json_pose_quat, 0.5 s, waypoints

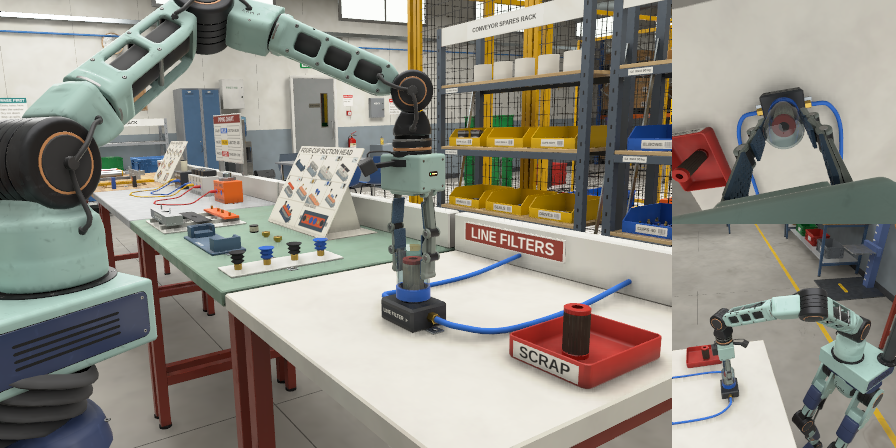R 506 -250 106, 0 0 -100, 32 95 0, 56. Base. Camera -289 -665 339, 80 58 -18, 58 -81 -3
{"arm": {"position": [0.506, -0.250, 0.106], "rotation": [0.000, 0.164, 0.986, -0.001], "gripper": 0.056}, "base": [0.000, 0.000, 0.000]}

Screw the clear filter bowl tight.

{"arm": {"position": [0.507, -0.248, 0.108], "rotation": [0.001, -0.038, 0.999, -0.001], "gripper": 0.067}}
